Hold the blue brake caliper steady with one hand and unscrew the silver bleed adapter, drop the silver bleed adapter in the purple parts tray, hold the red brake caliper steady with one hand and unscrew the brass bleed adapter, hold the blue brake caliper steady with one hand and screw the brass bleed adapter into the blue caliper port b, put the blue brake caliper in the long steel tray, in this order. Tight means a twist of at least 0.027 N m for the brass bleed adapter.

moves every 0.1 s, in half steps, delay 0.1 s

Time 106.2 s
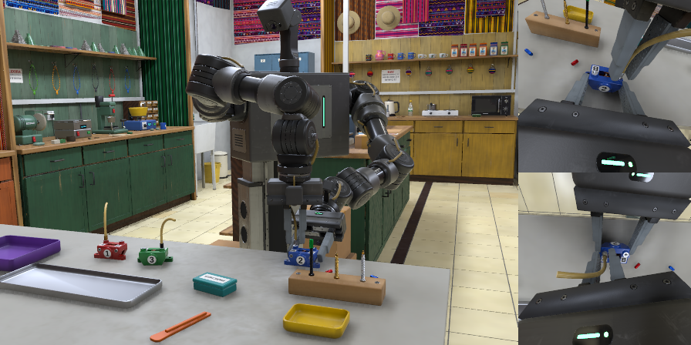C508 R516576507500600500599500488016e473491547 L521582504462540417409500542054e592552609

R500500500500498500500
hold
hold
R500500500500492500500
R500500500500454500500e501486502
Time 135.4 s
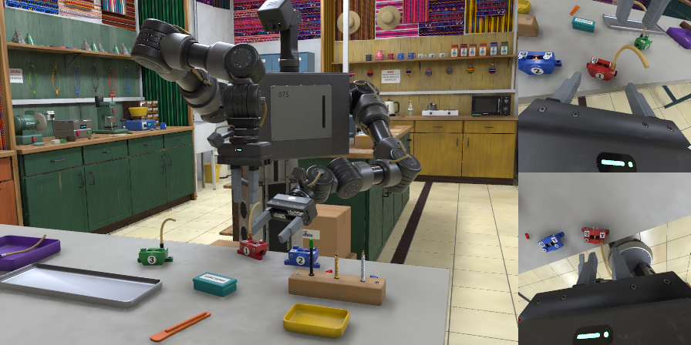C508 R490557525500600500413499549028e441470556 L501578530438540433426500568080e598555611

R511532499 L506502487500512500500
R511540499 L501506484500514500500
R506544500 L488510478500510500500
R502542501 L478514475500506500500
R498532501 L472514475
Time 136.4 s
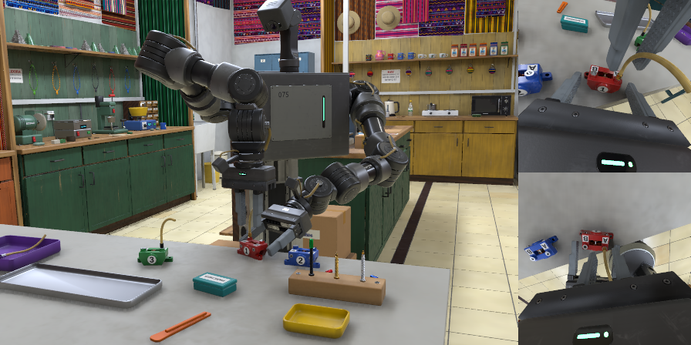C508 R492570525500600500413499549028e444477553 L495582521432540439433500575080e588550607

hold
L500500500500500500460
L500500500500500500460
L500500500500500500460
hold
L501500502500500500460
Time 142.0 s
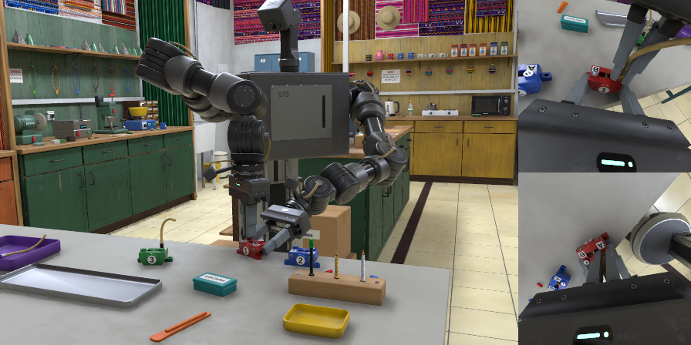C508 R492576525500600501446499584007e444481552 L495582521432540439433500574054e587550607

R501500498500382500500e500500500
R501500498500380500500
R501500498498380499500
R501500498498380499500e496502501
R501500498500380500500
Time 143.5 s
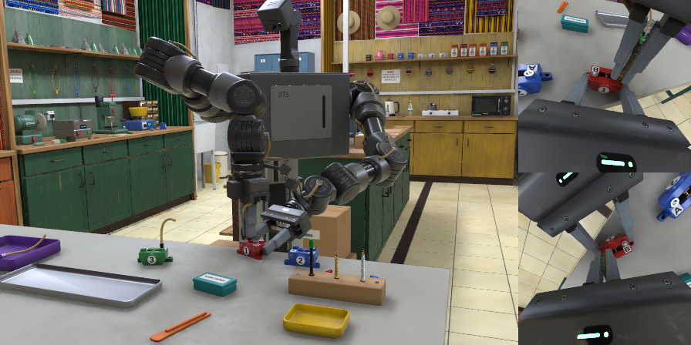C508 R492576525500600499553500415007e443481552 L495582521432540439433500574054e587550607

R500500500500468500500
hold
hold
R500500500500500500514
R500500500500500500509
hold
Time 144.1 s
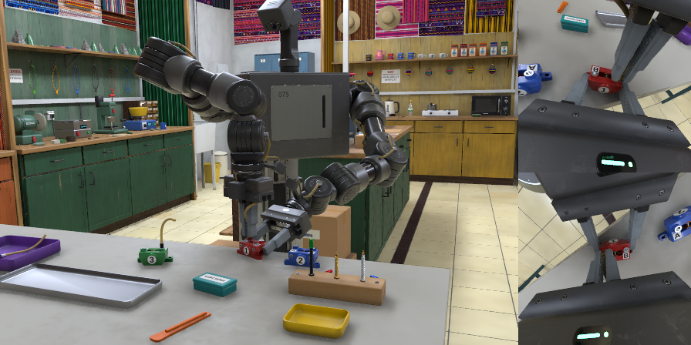C508 R492576525500600499571499430007e443481552 L495582521432540439433500574054e587550607

hold
R500498500500508500500
R500498500500548500500
R500500500500590500500
R500500500500612500500
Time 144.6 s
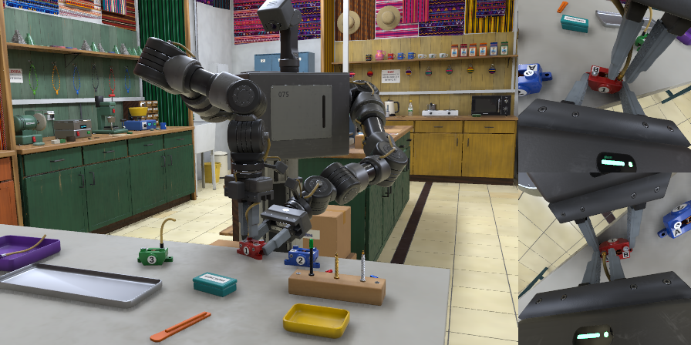C508 R492576525500600499562500421016e443481552 L495582521432540439433500574054e587550607

R500500500500618500500
R500500500500620500500
R502500501500622500500e496510499
R499500502500620500500
R502498501500620500500e506494500
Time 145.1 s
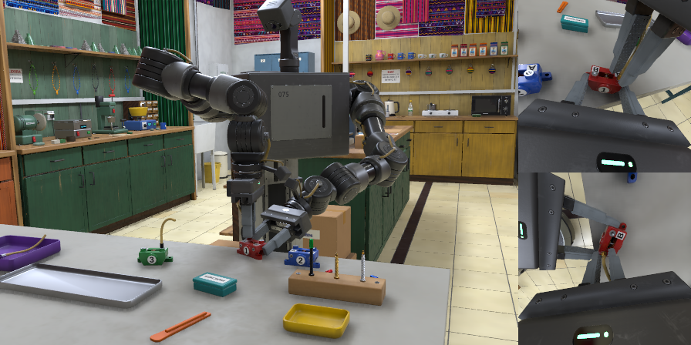C508 R492576525500600500466500406016e442486551 L495582521432540439433500574054e587550607

R500500500500618500500
R500500500499620502500
R499502502500620500500e502496501
R500500500500620500500
R500498500500620500500
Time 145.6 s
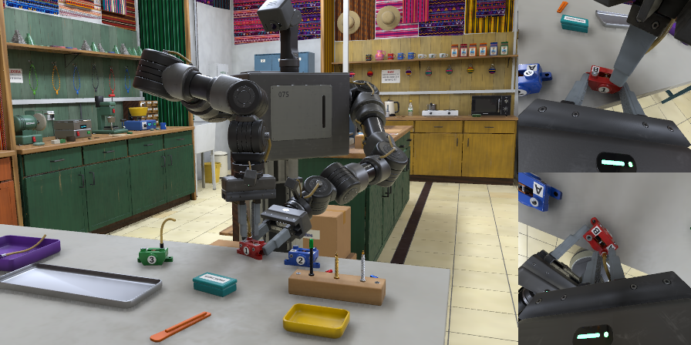C508 R492576525500600500402500482016e442486551 L495582521432540439433500574054e587550607

R499500502499620502500e502496501
R500500500500620500500
R502498501500620500500e500500500
R500500500500620500500e500500500
R500500500500620500500e502492501
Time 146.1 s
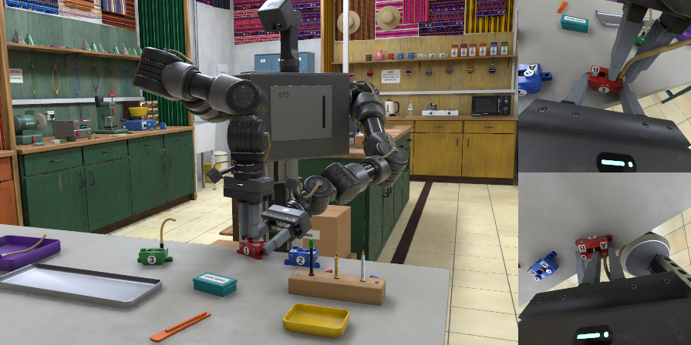C508 R492576525500600501435500576016e442486551 L495582521432540439433500574054e587550607

R500500500500620500500
R499498502500622500500e498506499
R499500502500622500500e502498501
R502500501500620500500
R502500501500620500500
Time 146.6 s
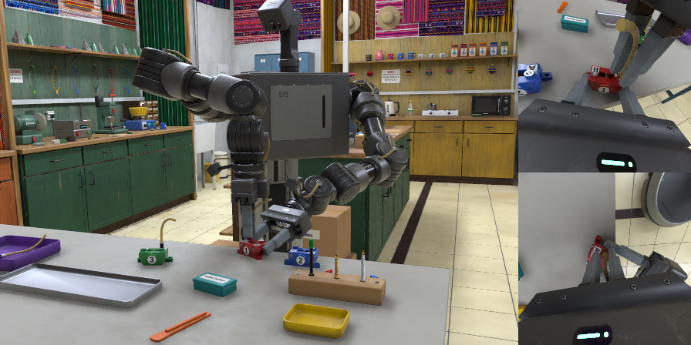C508 R492576525500600500533500594016e441486551 L495582521432540439433500574054e587550607

R500500500500618500500e500500500
R498500499500620500500e499490502
R500498500500614500500
R500500500500576500500
R500500500
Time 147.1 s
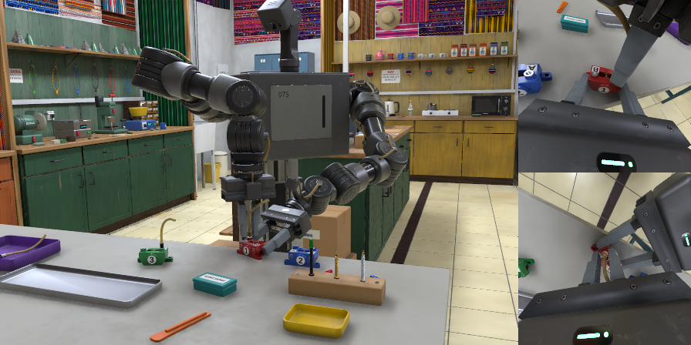C508 R492576525500600500598500520016e441486551 L495582521432540439433500574054e587550607

hold
R500500500500500500484
hold
hold
hold
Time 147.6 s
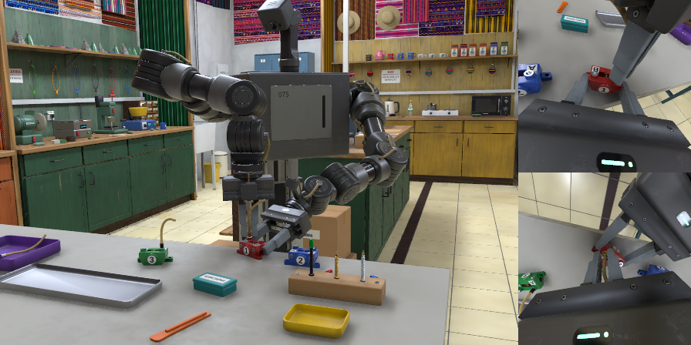C508 R492576525500600500600500506008e441487551 L495582521432540439433500574054e587550607

R499500502500492500500
R499500502500452500500
R499500502500410500500e506484502
R500500500500386500500
R500500500500380500500
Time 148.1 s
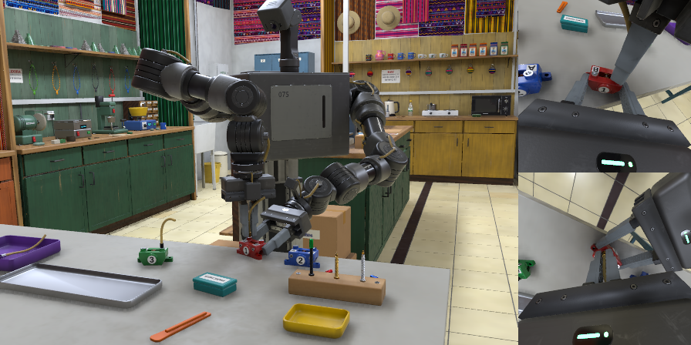C508 R492576525501600500593499536007e441486551 L495582521432540439433500575054e587550607

R500500500500380500500
R500500500500380500500e510480503
R498500499500380500500
R498500499500378500500
R498500499499380502500e502500499
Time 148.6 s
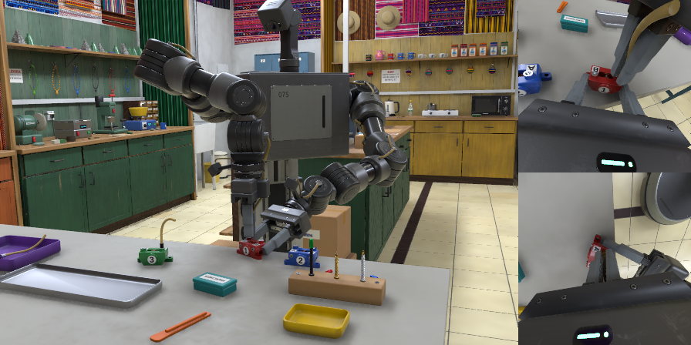C508 R492576525501600501516499599007e443481552 L495582521432540439433500574054e587550607

R498500499499380502500
R498500499500380500500
R498500499500380500500e500500500
R499500498500382500500
R499500498500380500500e498506499
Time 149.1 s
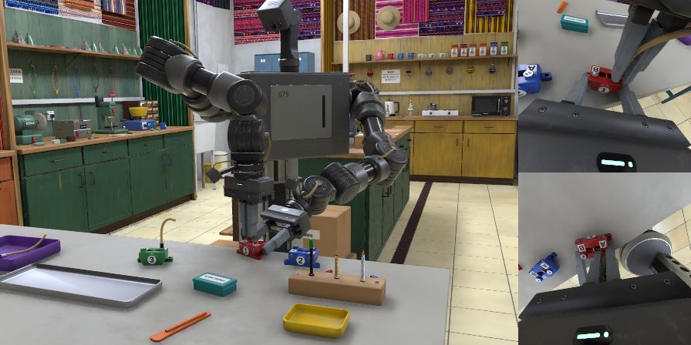C508 R492576525500600501423499564007e444481552 L495582521432540439433500574054e587550607

R499500498498378499500
R501500498498380499500
R501500498498380499500e498502499
R501500498500382500500
R501500498500380500500
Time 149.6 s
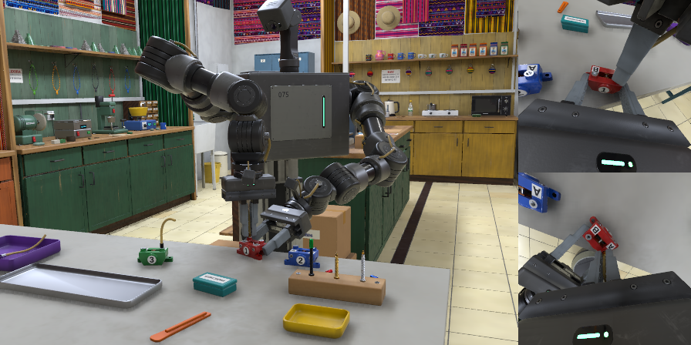C508 R492576525500600500406500465007e444481552 L495582520432540439433500574054e587550607

R501500498498380499500e500502500
R501500498498380499500
R501500498500380500500
R500500500500378500500e496502501
R502500501500380500500
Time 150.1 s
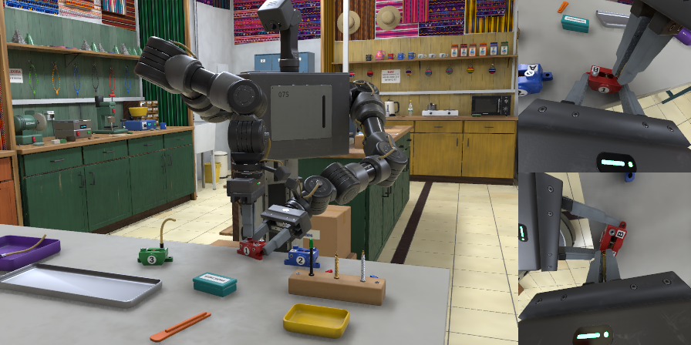C508 R492576525500600500483500401007e444480552 L495582520432540439433500574054e587550607

R502500501500380500500
R502500501501388498500
R502500501501426498500
R500500500500468500500
hold
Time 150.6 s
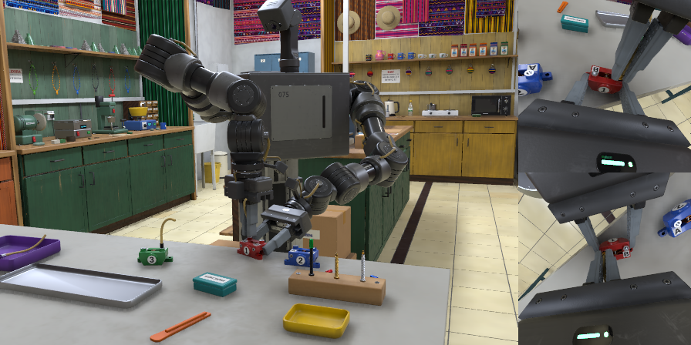C508 R492576525501600500569499427007e444479552 L495582521432540439433500574054e587550607

hold
R500500500500502500514
R500500500500500500509
R500500500500500500500
hold
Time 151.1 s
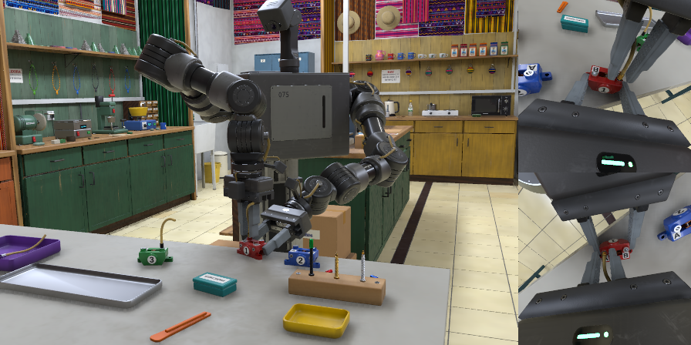C508 R492576525500600500571499429021e444479552 L495582521432540439433500574054e587550607

R500498500500508500500
R500498500500546500500
R500500500500590500500
R500502500500614500500
R500500500500620500500
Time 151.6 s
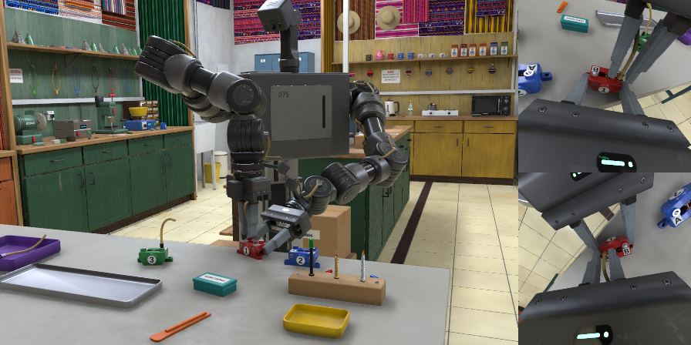C508 R492576525500600499547499412016e443481552 L495582521432540439433500574054e587550607

R500500500500620500500e494512498
R500500500500620500500
R500500500500620500500
R502498501500622500500
R501500502500620500500e502502499
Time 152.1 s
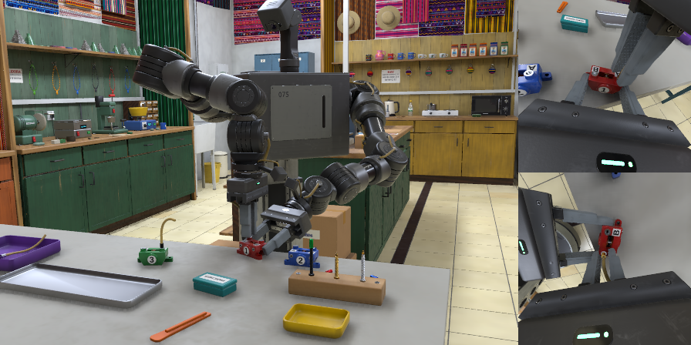C508 R492576525500600500447500415016e442485551 L495582521432540439433500574054e587550607

R499500502500620500500e506494500
R499500502499620502500
R500500500500620500500e500502500
R500500500500622500500e502496501
R500498500500622500500
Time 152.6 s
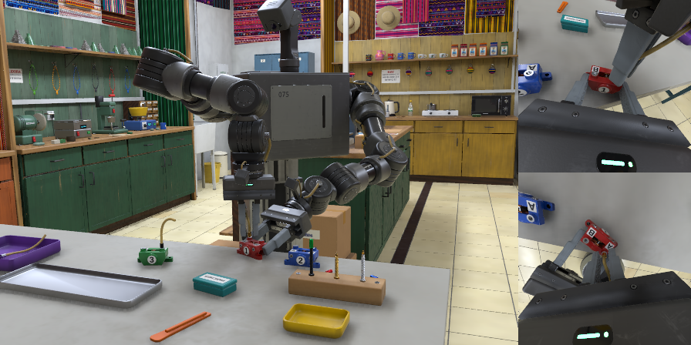C508 R492576525499600500400499502016e442486551 L495582521432540439433500574054e587550607

R502500501500620500500e498504499
R500500500500618500500e502496501
R500500500500618500500
R502498501500618500500e498506499
R499500502500622500500e500498500
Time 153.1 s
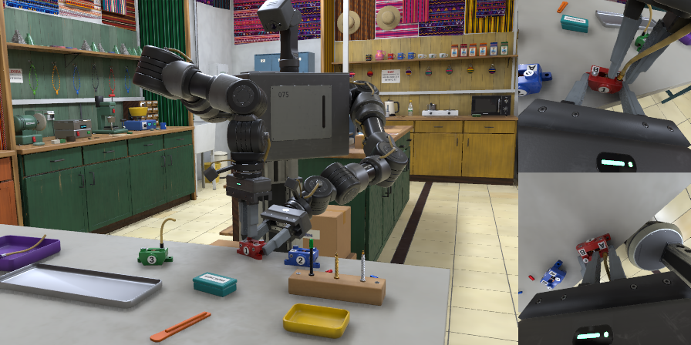C508 R492576525500600500452500588016e442485551 L495582521432540439433500574054e587550607

R500500500500620500500
R500500500500620500500e500500500
R500500500500620500500e498498501
R502498501500620500500e502494501
R502500501500620500500
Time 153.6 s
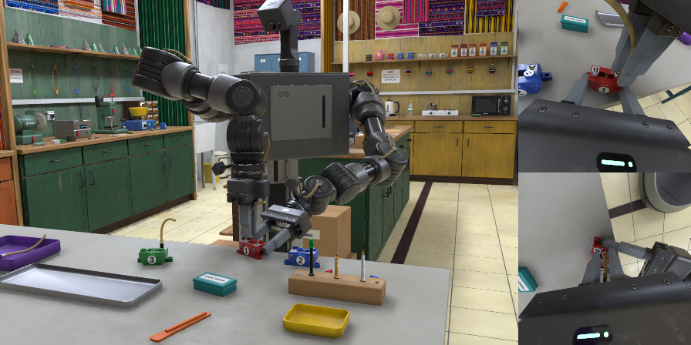C508 R492576525500600500552500585016e441486551 L495582521432540439433500574054e587550607

R500500500500620500500
R500500500500612500500e492514500
R500500500500572500500
R500500500500530500500
hold
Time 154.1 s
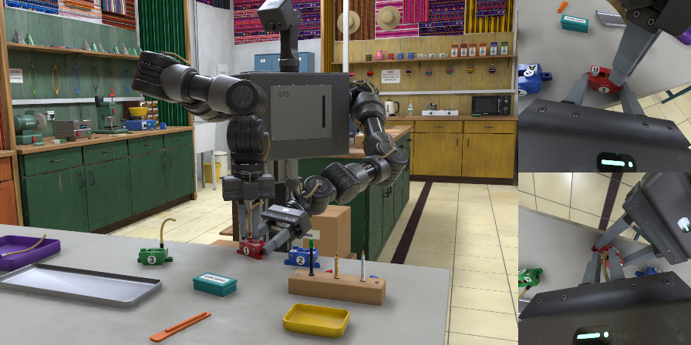C508 R492576525500600500600500509016e441488551 L495582521432540439433500574054e587550607

R499500502500500500484
hold
hold
hold
R500498500500492500500
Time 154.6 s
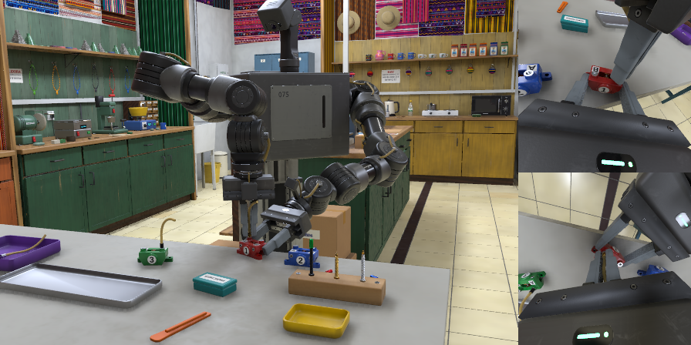C508 R492576525500600500600500507007e441488551 L495582521432540439433500574054e587550607

R500498500500454500500
R500498500500412500500e501484502
R500498500500386500500
R500498500500380500500
R500498500500378500500e508482502
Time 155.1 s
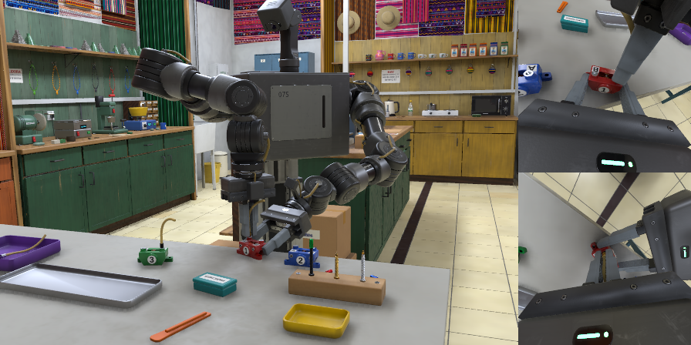C508 R492576525500600500584500554007e441486551 L495582521432540439433500574054e587550607

R500498500500380500500
R500498500500380500500
R500498500500380500500e510478503
R500500500500382500500
R500500500500380500500e502494501
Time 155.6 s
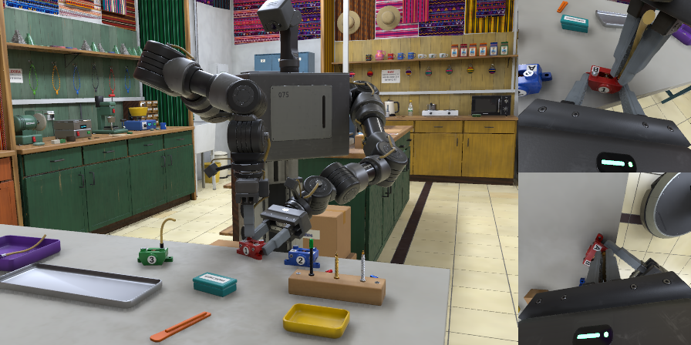C508 R492576525500600501495499600007e443482552 L495582521432540439433500574054e587550607

R498500499500380500500
R498498499500380500500
R498498499500380500500e498504499
R500498500500380500500
R500500500498380499500
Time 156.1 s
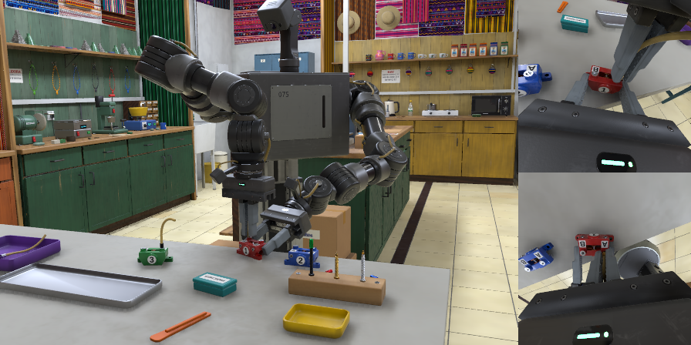C508 R492576525500600501411499546007e444481552 L495582521432540439433500574054e587550607

R501500498498382499500e500500500
R500498500500380500500
R501498498500380500500
R500498500500382500500e498504499
R500500500498380499500
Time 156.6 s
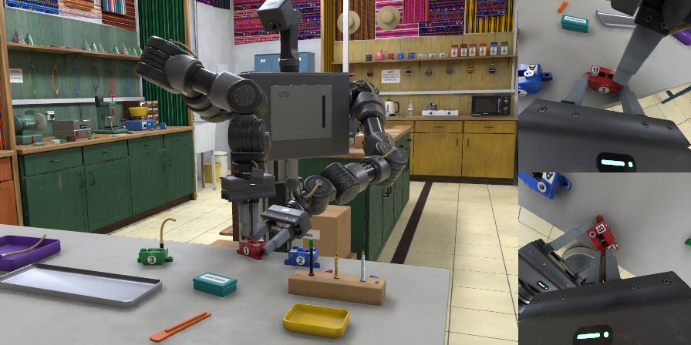C508 R492576525500600500415500447007e444480552 L495582520432540439433500574054e587550607

R500500500500380500500
R501498498500380500500e500500500
R501498498500378500500
R500500500500380500500e496502501
R500498500500380500500e496502501
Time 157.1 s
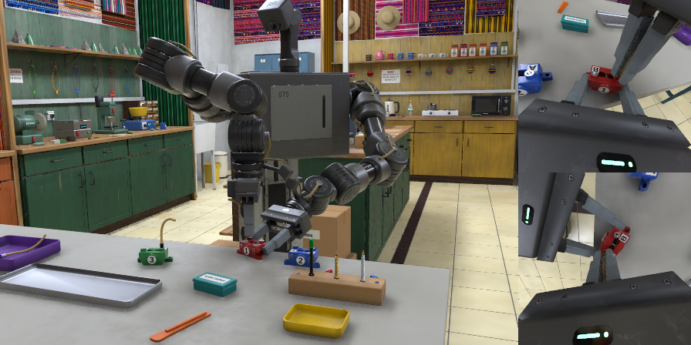C508 R492576525500600500504500400007e443481552 L495582520432540439433500574054e587550607

R500498500500388500500
R500498500500428500500
R500498500500468500500
hold
hold
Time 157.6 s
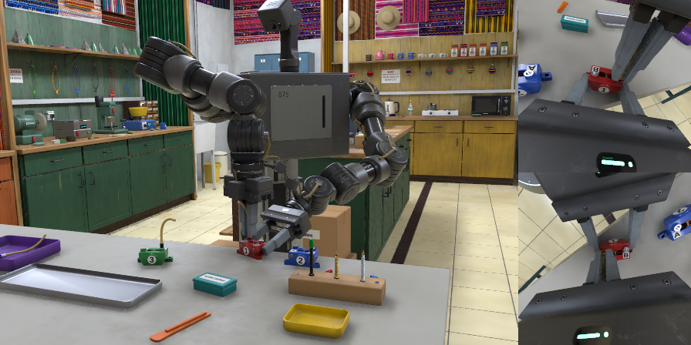C508 R492576525500600500571500429007e443481552 L495582521432540439433500574054e587550607

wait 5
R502498501500500500515
R502498501500500500509
hold
R500498500
hold
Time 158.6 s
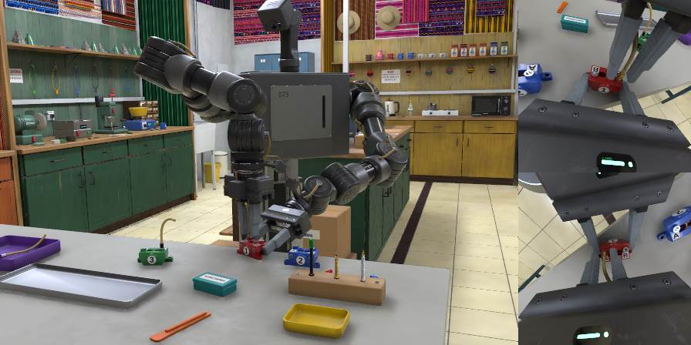C508 R492576525500600500571500429016e443481552 L495582521432540439433500574054e587550607

hold
R500500500500526500500
R500500500500570500500
R500500500500604500500
R500498500500618500500
